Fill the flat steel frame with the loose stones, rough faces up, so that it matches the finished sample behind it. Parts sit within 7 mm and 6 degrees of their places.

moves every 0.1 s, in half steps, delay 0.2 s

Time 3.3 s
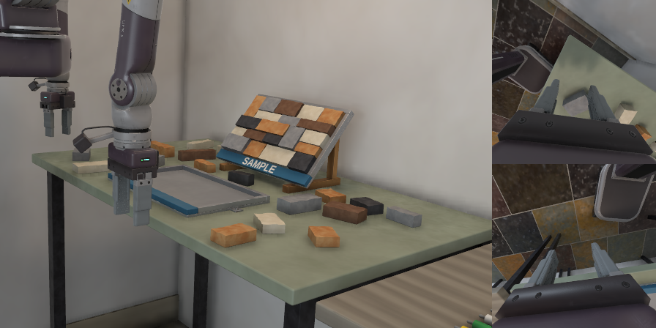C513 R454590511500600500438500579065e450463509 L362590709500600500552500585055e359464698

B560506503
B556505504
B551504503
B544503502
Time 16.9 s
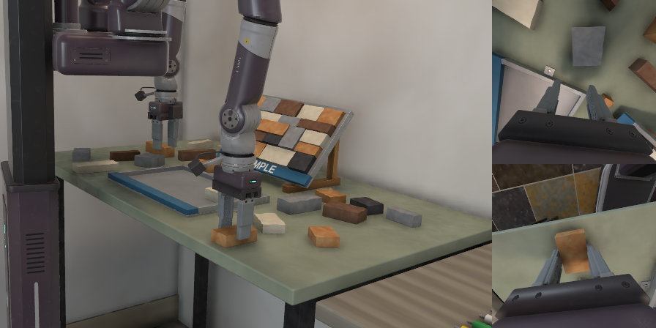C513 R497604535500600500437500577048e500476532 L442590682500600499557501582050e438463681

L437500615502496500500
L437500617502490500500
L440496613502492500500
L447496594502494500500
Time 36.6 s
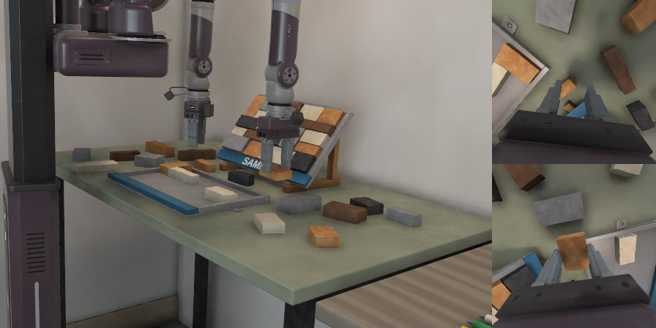C513 R517588609501600500419501441048e511460603 L465590698500600500525500597045e459463691

R452532500 L526498628502442500500
R476526496 L536500626502444500500
R490514497 L548504623502448500500
R496504498 L557508610502456500500
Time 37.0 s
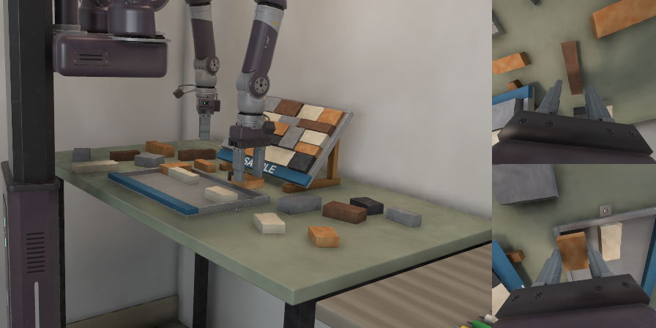C513 R503595610500600500422500437048e508467613 L470591726500600499480501598045e453467708

L559514594502466500500
L552518570502476500500
L538518545502486500500
L522514524504494500500
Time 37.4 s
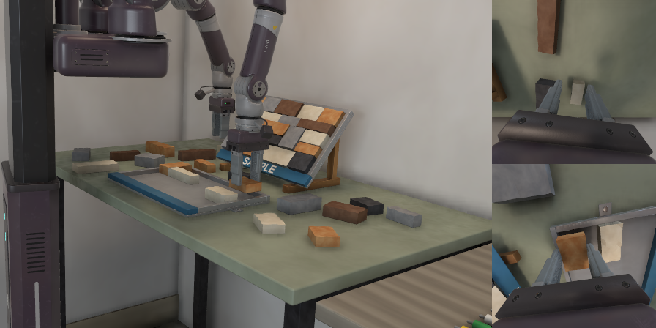C513 R503597610500600500422500437048e508469613 L483594749500600499452501588045e453480715

R500498496 L511510509
hold
R500498498500498500500 L500500498
hold
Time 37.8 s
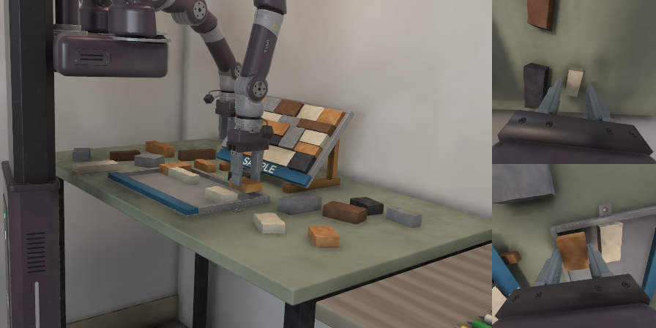C513 R503597610500600500422500437048e508469613 L487597754500600500448500586045e454491716

R498498498
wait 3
L500496496
hold
hold
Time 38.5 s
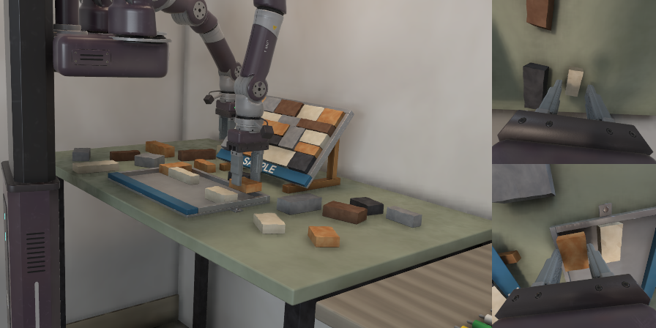C513 R503597610500600500423500437048e508469613 L487597755500600501448499586045e454491716

R500502498 L500508496
R500508500 L500518496
R500512500 L500524496
R500514498 L498524496
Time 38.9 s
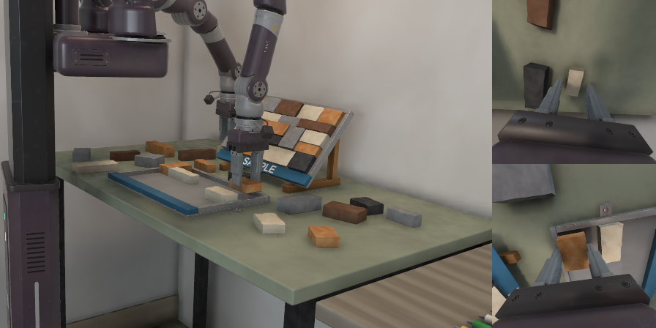C513 R503597610500600500423500437048e508470613 L487598754500600501448499586045e454492716

R502510498 L498518498
R504506498 L498508498500500498500
R504506498 L498502496
R504504496
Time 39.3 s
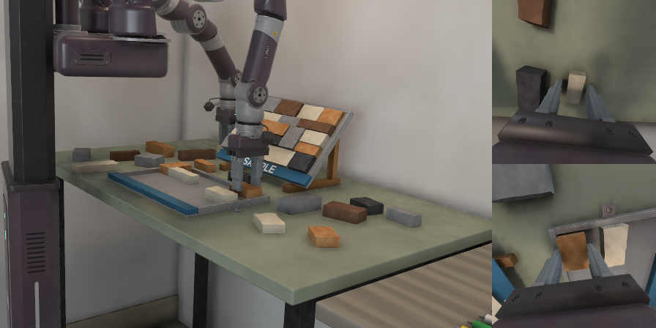C513 R503600610500600500423500437048e509473614 L488603754500600501448499586045e454498715

R502502498
R502502500
R500500500500500500500
hold
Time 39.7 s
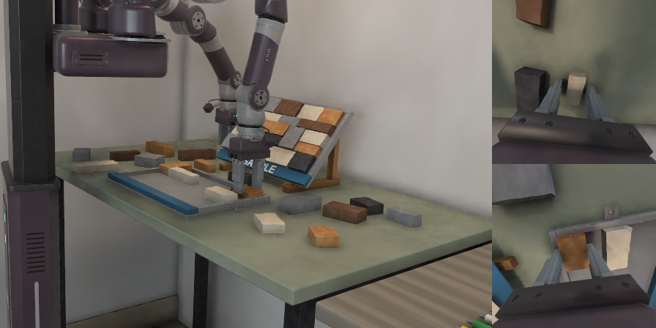C513 R504602610500600500422500437048e509474613 L487604754501600500448500586045e454499715

hold
L500496498500500500472
hold
L498498498
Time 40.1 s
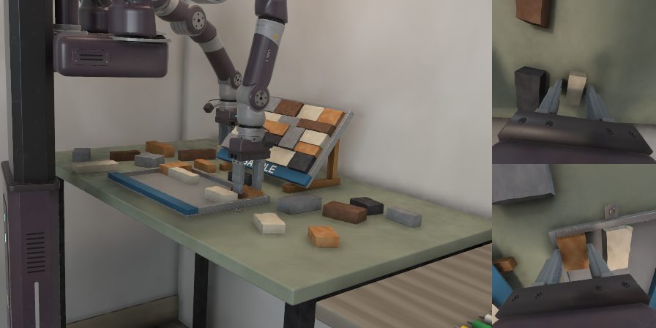C513 R504602610500600499422499437048e509475613 L487604754500600500448500586045e454499715

hold
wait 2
R502498498500500500514
R502498498500500500508
hold
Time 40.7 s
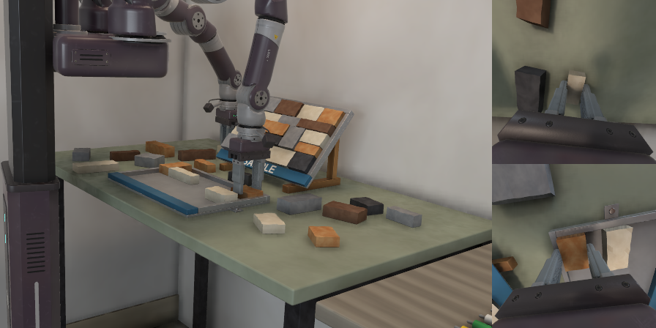C513 R504602610499600499422499437048e509475613 L488604754501600500448500586028e454499715

R498500498
R496486498 L498486496
R498462498 L498466494
R498448498502500500509 L492446481500508500500
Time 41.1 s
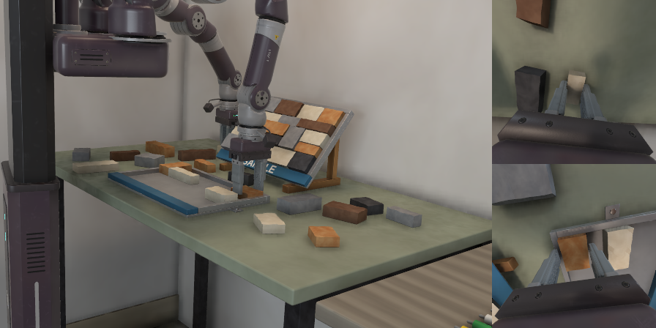C513 R504602610499600499422499437056e509475613 L487604754500600500448500586028e454499715

R498452496 L480432453500520500500
R498466496500500500500 L470434428500538500500
R500482496 L461450407500558502500
R500492498 L456470397498572502500
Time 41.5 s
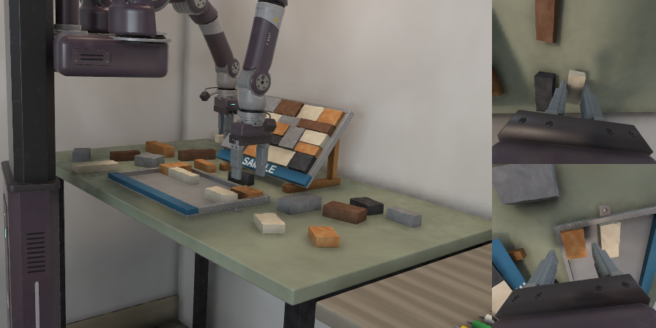C513 R504592610500600500422500437065e508465612 L485592748502600501458499591028e454483715

L456486395498578502500
L456494401498572502500
L461498409498562502500
L468498424498546500500
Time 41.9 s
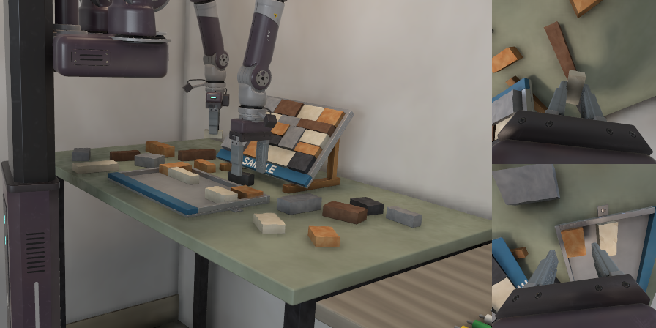C513 R504590610500600500422499437065e507463612 L475586725501600501511499599028e455466707

L476498448500528500500
L485498467500514500500
L495498482
hold
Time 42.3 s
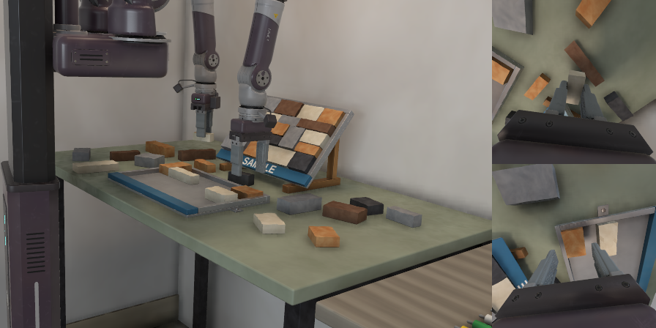C513 R504590610500600500422499437065e507463612 L469586711501600501540499591028e456461701

L498498498500502500500
hold
L498498498500500500500
hold
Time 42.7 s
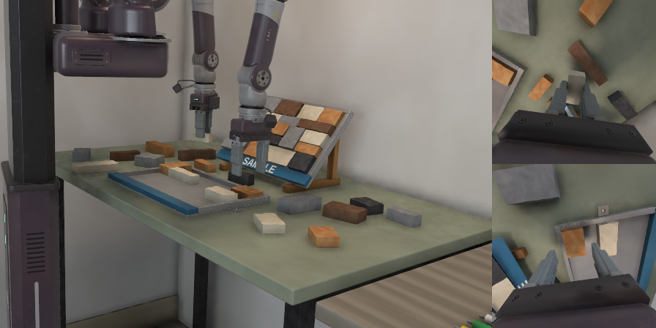C513 R504590610500600500422499437065e507463612 L469586710501600500542499591028e456461700

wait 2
B500499501
B497495508
B493487520
B489478534
B485469546
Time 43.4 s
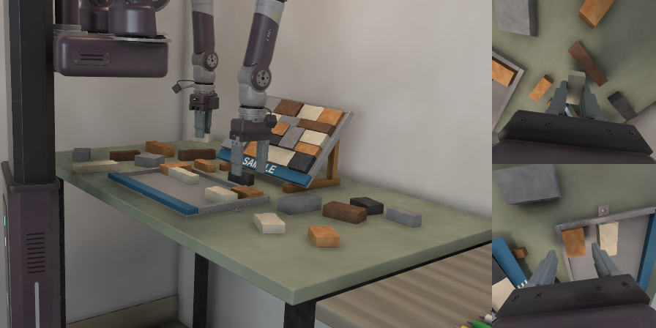C513 R504590611499600500423499436065e507463612 L468587710501600500541500591028e455461699

B482461557
B480457565
B479454570
B479452572
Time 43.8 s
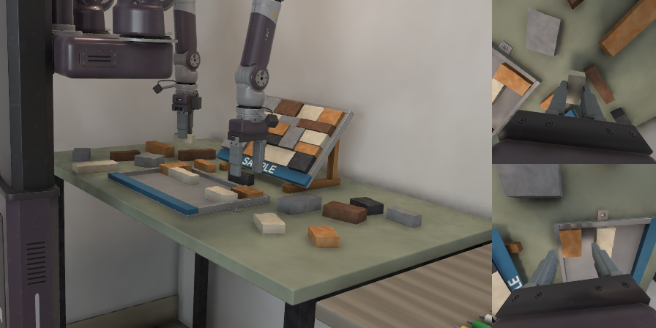C513 R502590609500600500432499426065e506463610 L453586702501600500528499596028e442461690

B479453570
B480456566
B482462558
B485468548
